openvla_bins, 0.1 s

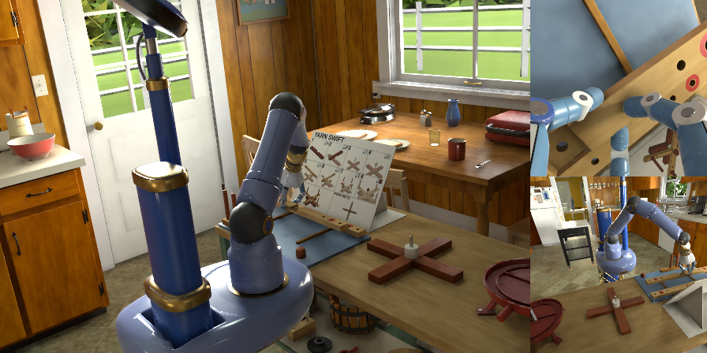R 75 89 2033, -13 79 60, 40 -51 76, 27, tips 0 -24 147, 10 8 142, -24 15 147. Base. Camera 1617, -11 -94 -31

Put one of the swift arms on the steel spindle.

128 128 128 128 128 128 22 128 128 128 129 128 129 128 128 128 128 128 128
